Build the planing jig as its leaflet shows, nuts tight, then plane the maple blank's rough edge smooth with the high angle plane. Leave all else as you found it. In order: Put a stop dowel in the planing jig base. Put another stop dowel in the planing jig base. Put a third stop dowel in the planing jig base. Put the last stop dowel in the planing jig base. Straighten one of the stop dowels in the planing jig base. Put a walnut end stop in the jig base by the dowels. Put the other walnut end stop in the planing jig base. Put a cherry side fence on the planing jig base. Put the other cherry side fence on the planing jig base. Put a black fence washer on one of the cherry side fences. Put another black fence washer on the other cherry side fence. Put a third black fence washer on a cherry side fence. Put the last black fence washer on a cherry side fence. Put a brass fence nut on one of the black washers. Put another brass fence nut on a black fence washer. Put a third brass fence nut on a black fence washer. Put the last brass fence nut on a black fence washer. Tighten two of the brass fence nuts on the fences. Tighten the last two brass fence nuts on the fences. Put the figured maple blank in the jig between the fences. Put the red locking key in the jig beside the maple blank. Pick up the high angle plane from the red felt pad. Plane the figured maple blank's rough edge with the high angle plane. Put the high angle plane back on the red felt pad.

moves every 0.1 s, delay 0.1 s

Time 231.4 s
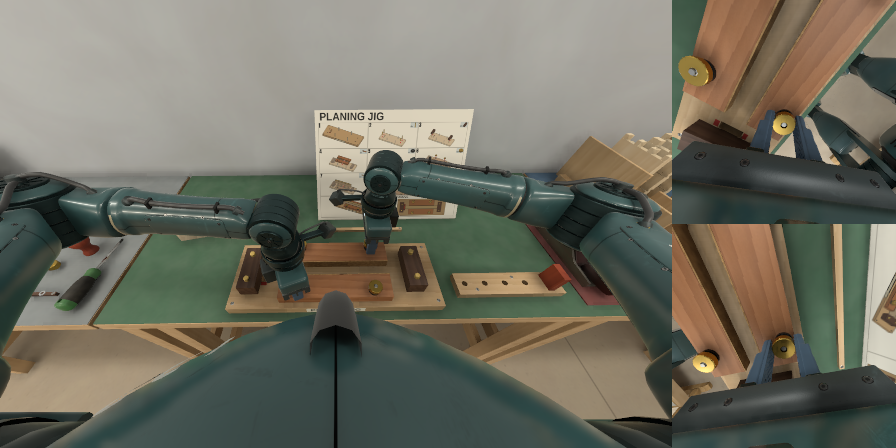C549 R519614331501600499521500598029e588556302 L477613301502600499517498401027e401551301 E500549

R499500500499559500500 L500499500500558501500
R499500501499558500500 L500499500500557500500
R499499501499557500500 L500499500500557500500
R499499501500557500500e498506499 L500499500500557500500e501488502
R499499501500558500500 L500499500500557500500
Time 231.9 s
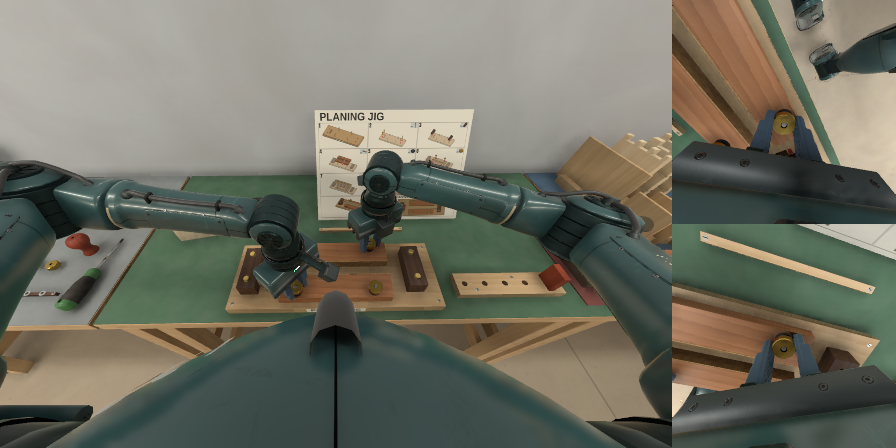C549 R519614331501600499596500528029e587561301 L477613301502600499421500438027e402546302 E500549

R499499501500558500500 L500499501501558500500
R499499501500557500500 L500499501501557500500
R499499502500554500500 L500499501500553501500
R500499501500534499500 L500499501500534500500
R500499501500513499500 L500499501501513500500
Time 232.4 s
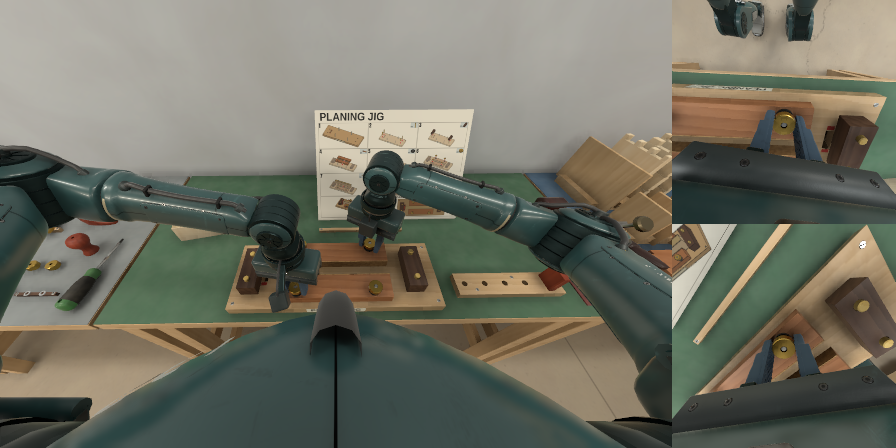C549 R519614331500600498580499440029e586566299 L477613301502600498403502526027e403543303 E500549

hold
hold
R500499501500477500510e501492503 L500499501500476500511
R500499501500453500509 L500499501500452500500
R500499501500443500500 L499500500500442500500e500504499
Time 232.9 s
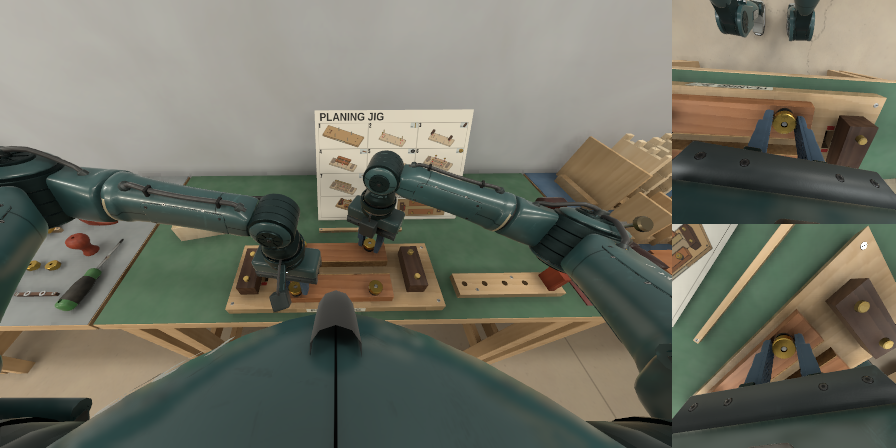C549 R519614331500600499595500468038e587564300 L477613301502600498400502494038e402544302 E500549

R500500500500442500500 L500500499501442500500
R501500500500443500500 L500500499500443500500
R501500500500442500500 L500500500500442500500
R500500500500443501500e502489503 L499500500500443500500
R500501500500443501500 L500501499500443500500
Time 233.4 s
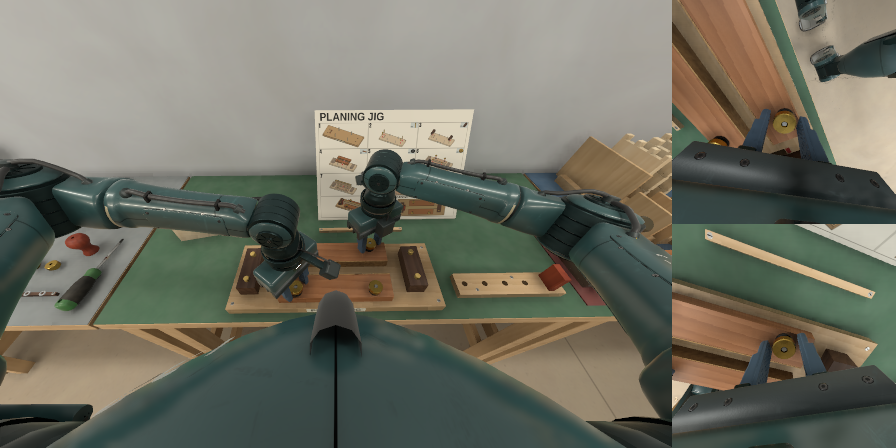C549 R519614331500600498573501568038e588559301 L477612301501600499458500409038e402548301 E500549

R500500500500443500500 L500500500500443500500
R500500499500443500500 L500500500500443500500e499508498
R500500500500443501500 L500500500500443499500
R500500500500443501500 L500500500500443499500
R500500500500443501500e500491502 L500500500500443500500e500508498
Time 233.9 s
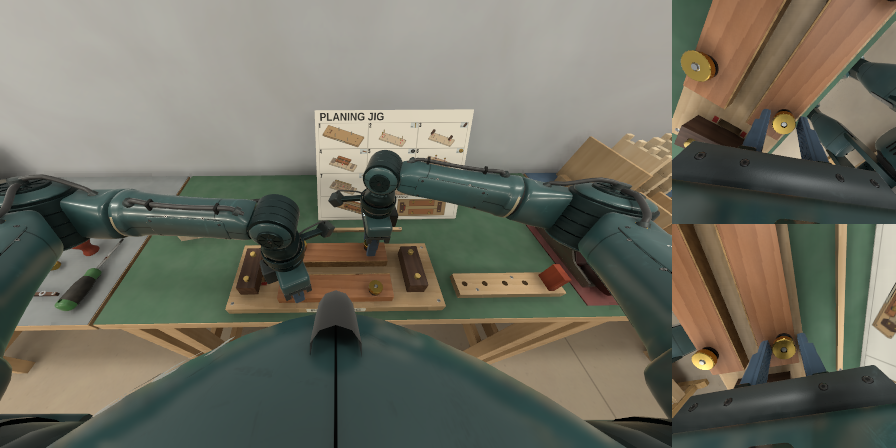C549 R519614331500600499475502597038e588555302 L477613301502600499560498420038e401554300 E500549

R500500500500443500500 L500500500500443500500
R500500500501444500500 L500500500500444500500
R499500500500443501500 L500500500500443500500
R500500500500443501500 L500501500500443500500e499510497
R500500500500443501500 L501500500500443499500
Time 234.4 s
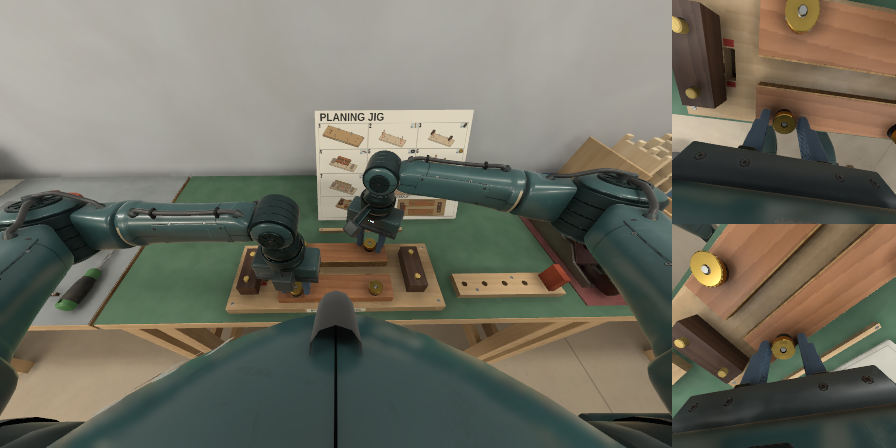C549 R519614331500600499403501525038e588552303 L477613301501600499599499513038e402559298 E500549

R500499500500442501500e500491502 L500500500500443500500
R500499500500442500500 L500500499500443500500
R500500500500443500500 L500500500500443500500e502509497
R500501500500451501462 L500500500500450500462
R500500500500490501500 L500500500500490500500
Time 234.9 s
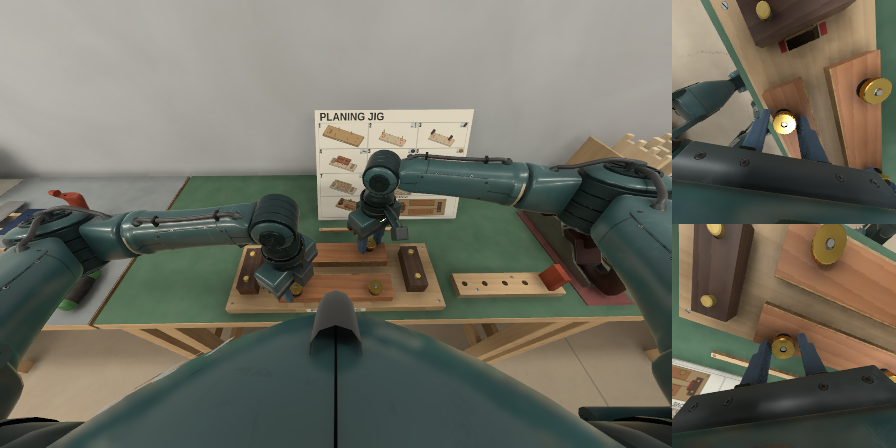C549 R519614331501600499429499430033e588549304 L477612301501600499540501592034e402564296 E500549

R500500500500533500500 L500500500500533500500
R500500499500553499500 L500500500500553500500
R500500499500557499500e500503499 L500500500500557500500e498486505
R500500499500558499500 L500500500500558500500
R500499499500558499500 L500500500500557500500
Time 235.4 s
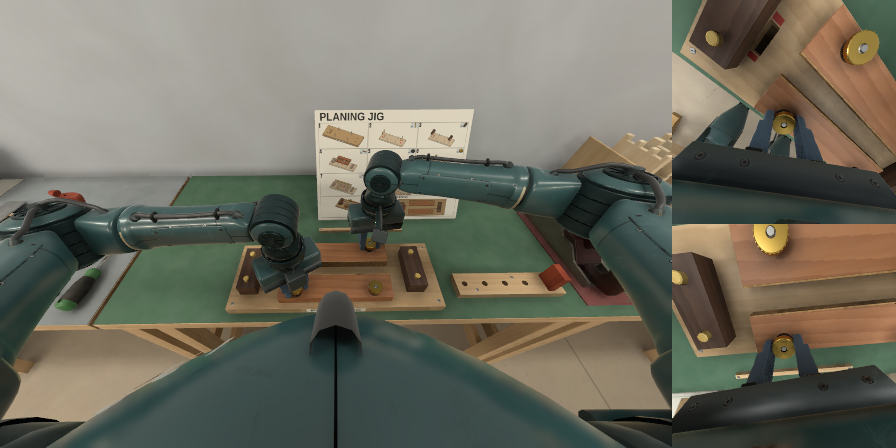C549 R519614331500600499400500507027e588551303 L477613301501600499595499530028e402559298 E500549

R499499499499558499500 L500500500500557500500
R499499499499557499500 L500499500500557500500
R499499499499557499500e498504500 L500499500500558500500e500488504
R499499499499557499500 L500499500500557500500
R499499500499557499500 L500499500500557500500
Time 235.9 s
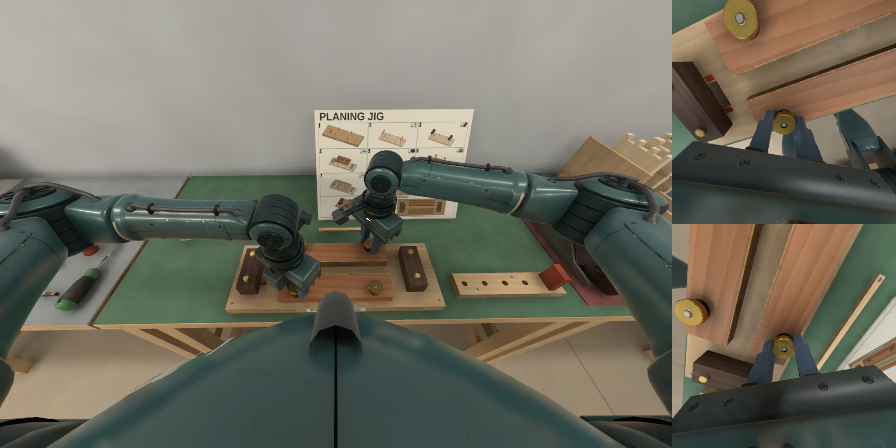C549 R519614331500600499460501591027e588554302 L477613301501600499572498430028e401554300 E500549

R499499500499557499500 L500499500500557500500
R499499500499558499500 L500499500500558500500e501488503
R499499500499557500500 L500499500500557501500
R499499500499558500500 L500499500500557501500
R499499500499557500500e499505499 L500499500500557500500
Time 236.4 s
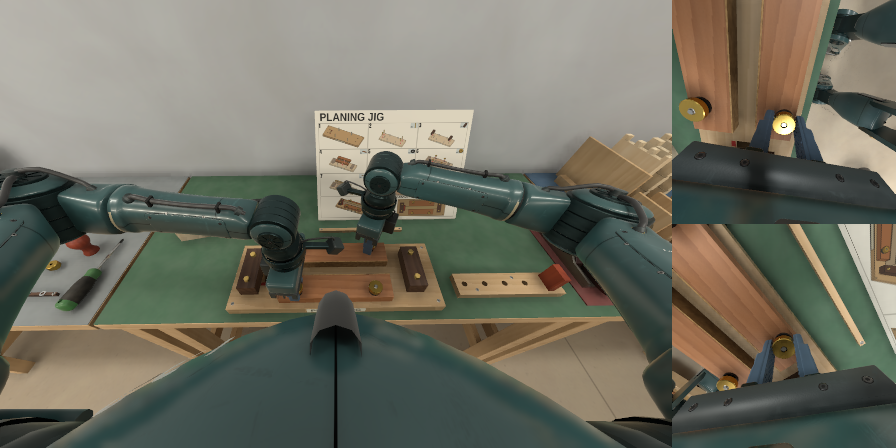C549 R519614331501600499561500579027e588559301 L477613301501600499473499404028e402549301 E500549

R499499501500556500500 L500499500500557500500
R499499501500557500500 L500499500500557500500
R499499501500557500500 L500499501500557500500
R499499501500557500500 L500499501500557500500e503487503
R499498501500557500500 L500499501500557500500
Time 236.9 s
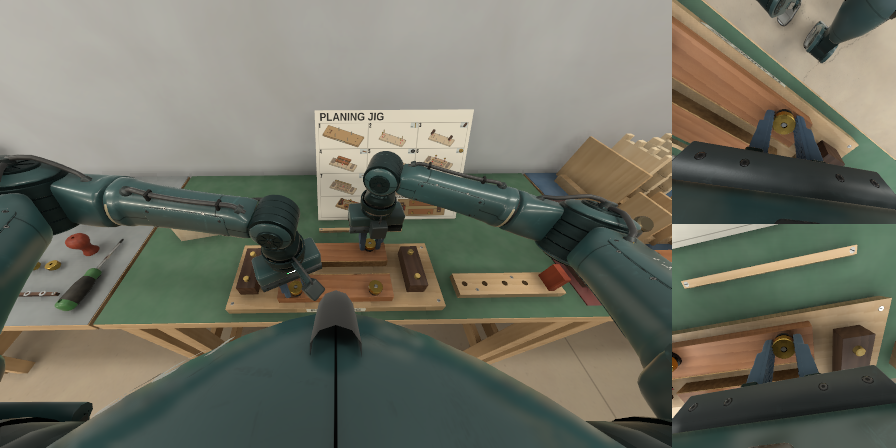C549 R519614331500600499599500485027e587563300 L477613301502600499403501477028e402544302 E500549

R500498501500554500500 L500499501501553501500
R500498501499533500500e498502500 L500499501501533500500
R500498501499512500500 L500499501500512500500
hold
hold
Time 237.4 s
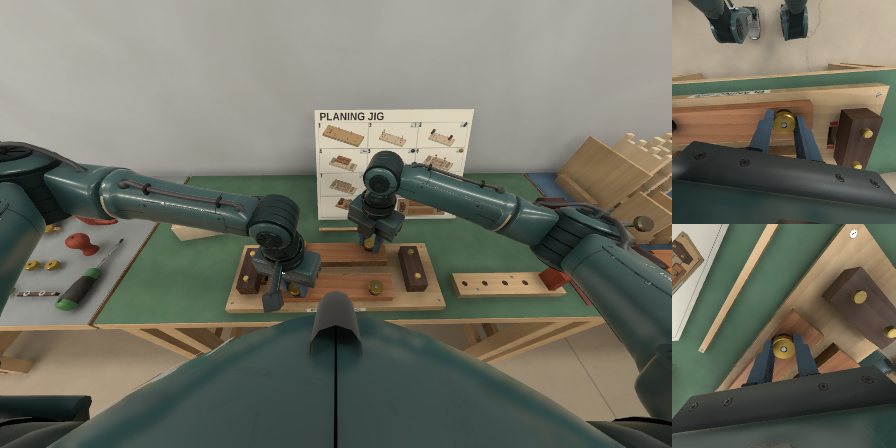C549 R519614331500600499579499438027e587565299 L477613301502600499404502528028e403542303 E500549

R500498501500476500511 L500499501501476500510
R500498501500452500500 L500499501500452500500
R500498501500443500500 L500499501500443500500
R500501500500443500500 L499500499500443500500
R500501499500443500500e502489503 L500500499500443500500e499506499
